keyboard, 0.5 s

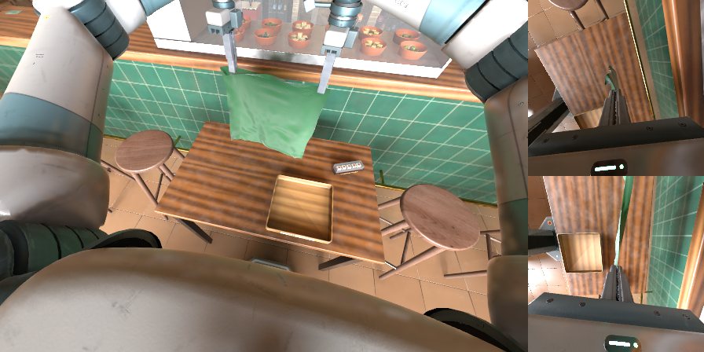R 186 330 540, 0 100 0, 39 0 92, 2. L -111 330 667, 0 100 0, 39 0 92, 2. Base. Camera 1542, 0 85 53, 100 0 0

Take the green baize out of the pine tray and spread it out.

R> x2 L> z3
